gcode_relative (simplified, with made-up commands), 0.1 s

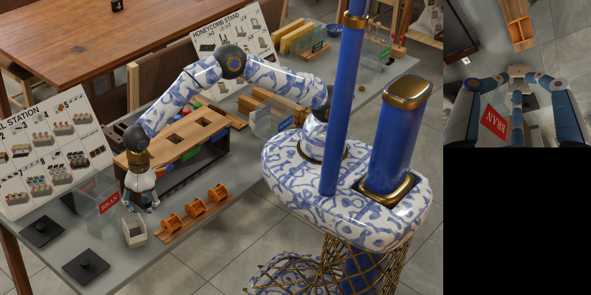R 342 500 138, 1 0 -100, -62 78 -1, 32, tips 0 -24 146, 21 12 147, -21 12 147. Base. Camera -658 1276 1342, 52 -59 -62, -74 -67 1

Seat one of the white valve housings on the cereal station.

G91 G1 X-1.2 Y1.6 Z-8.3 A-0.1 B0.0 C-0.5 S31.7
